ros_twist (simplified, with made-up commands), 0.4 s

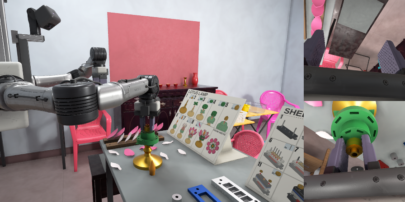R 482 -454 939, -1 -1 -100, 67 -74 0, 27. L 448 -18 1077, 0 0 -100, 0 100 0, 94. Base. Camera 66 -1083 1178, 56 81 -17, 82 -57 0

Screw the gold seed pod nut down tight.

right_twist: {linear: {x: 0.000, y: 0.000, z: 0.000}, angular: {x: 0.00, y: 0.00, z: 0.00}}
right_gripper: {position: 0.042}
left_twist: {linear: {x: 0.000, y: 0.000, z: 0.000}, angular: {x: 0.00, y: 0.00, z: 0.00}}
left_gripper: {position: 0.094}
cmd_vel: {linear: {x: 0.000, y: 0.000}, angular: {z: 0.000}}
